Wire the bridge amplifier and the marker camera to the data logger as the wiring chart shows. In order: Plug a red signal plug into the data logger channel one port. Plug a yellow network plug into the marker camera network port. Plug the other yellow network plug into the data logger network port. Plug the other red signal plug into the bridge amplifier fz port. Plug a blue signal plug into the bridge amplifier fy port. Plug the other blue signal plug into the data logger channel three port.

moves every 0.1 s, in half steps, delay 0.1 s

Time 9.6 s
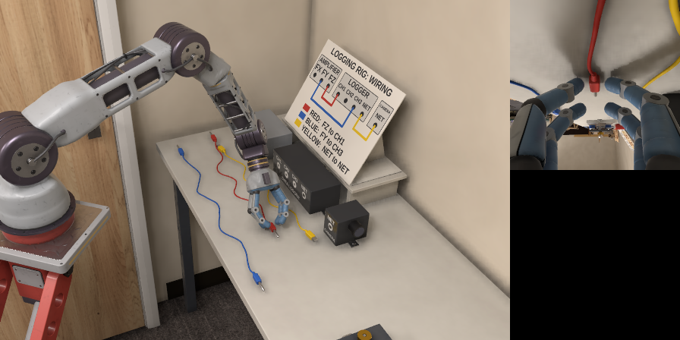C535 R510768567524576439593500537025t518479647i518520647m482520647r482480647e455640572

hold
hold
R500500500i500501500
R500496498t500502500i500499500m500498500r500502500
Rt500506500i500495500m500495500r500505500
R502498498i500495500r500505500
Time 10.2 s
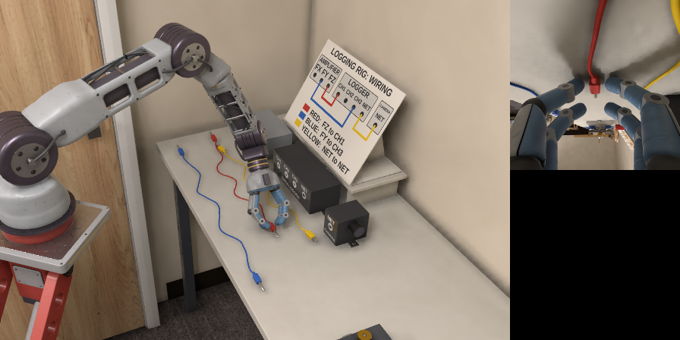C535 R510768566524576440593500537023t518481647i518520647m482519647r482481647e455640572

R502500500500502500500t500506500i500495500m500495500r500505500
R500500500t500506500i500495500m500495500r500505500
Rt500506500i500495500m500495500r500505500
Rt500500499i500500499m500495500r500505500
Ri500500499m500495500r500505500
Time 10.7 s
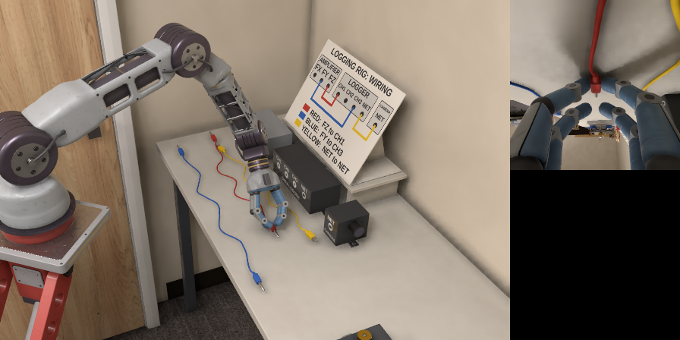C535 R510768566523576439593500536011t518488648i518515647m482512647r482488647e456640571

Rm500495500r500505500
Rm500495500r500505500
Rt500508497i500490496m500491495r500509495
Rt500515494i500479491m500481489r500519489
Rt500520490i500472485m500474483r500526483
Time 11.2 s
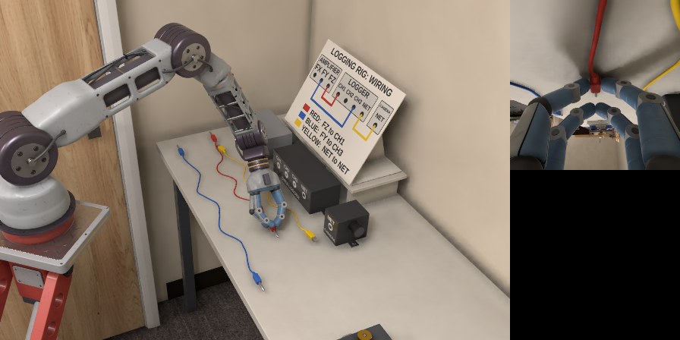C535 R510768566523576439593500536010t518488646i518514646m482506646r482494646e456640571

hold
Ri500472486
R500494500500496500500
R498470502500480500500
R496446509500464500500
R491450528500454500500
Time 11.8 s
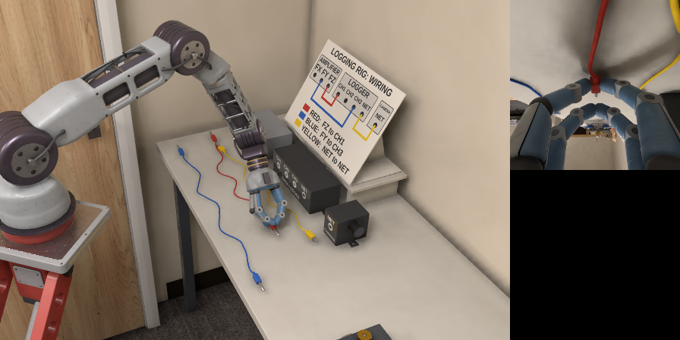C535 R510765566527576441591500542008t518489646i518513646m482505645r482495645e454636571

R485470548500450500500
R480486561500450498500
R479494566500450498500
R477500570500450500500
R477500570500450500500
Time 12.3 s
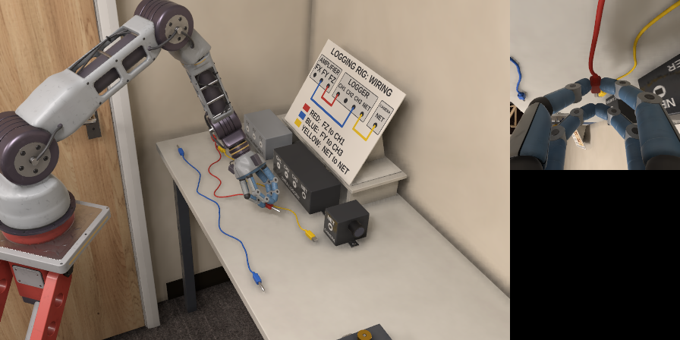C535 R507757580551576459563500578008t518489646i518513646m482505645r482495645e445624575

R480498571500448500500
R479498569500448500500
R477500570500450500500
R477500570500450500500
R477498570500450500500
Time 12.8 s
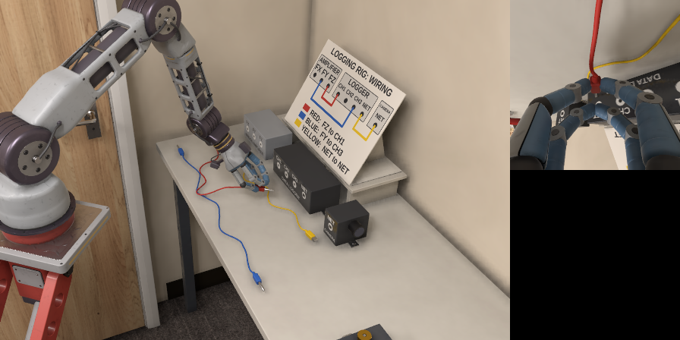C535 R502757600564576487520500598008t518489646i518513646m482505645r482495645e438621580

R481498569500448500500
R487500568500448500500
R498502562502450500500
R518504547502460500500
R535506532500470500500
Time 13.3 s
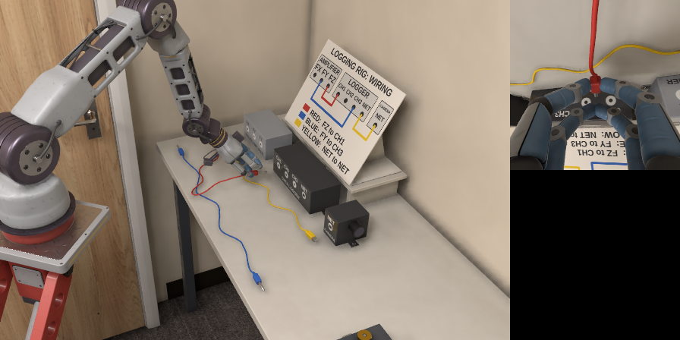C535 R497757619563576517473501596008t518489646i518513646m482505645r482495645e436621581

R537506519500484502500
R527502511502494502500
R515498505502498500500
hold
hold
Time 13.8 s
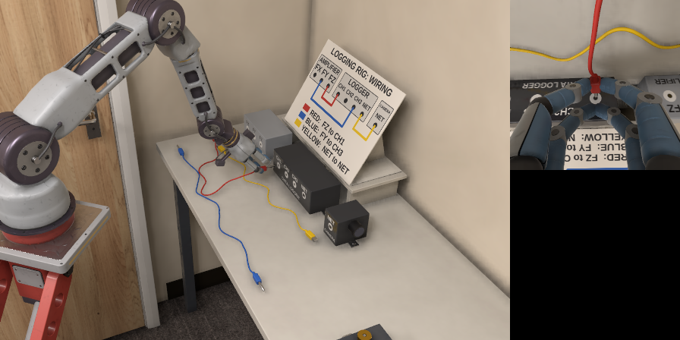C535 R504758625559576526459500591008t518489646i518513646m482505645r482495645e441623579

hold
R502500502t500524487i500466480m500468479r500532479
R507502503t500525486i500464479m500467477r500533477
R509502504t500526485i500464478m500467476r500533476
R509500504
R509500504
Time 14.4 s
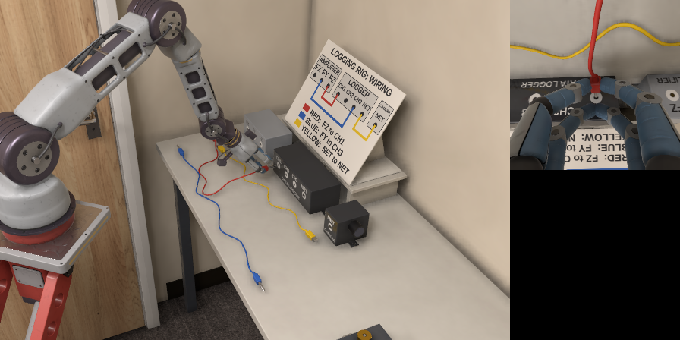C535 R506758625560576527460500591007t518490646i518513646m482505645r482495645e441624579

R509500504
R509500504501500496500
R509500502504500489500
R504502501508500480500
R500502500511500473500
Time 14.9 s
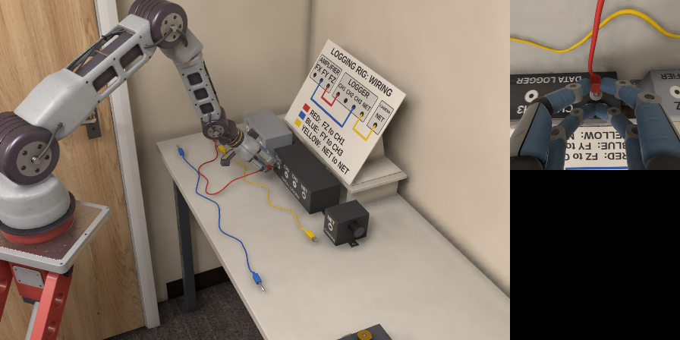C535 R508758626562573527460500591007t518490646i518513646m482505645r482495645e442626579

R498500500514500469500
R500500500514500467500
R500500500514500467500
R500500500516500466500
R502502502516500466500
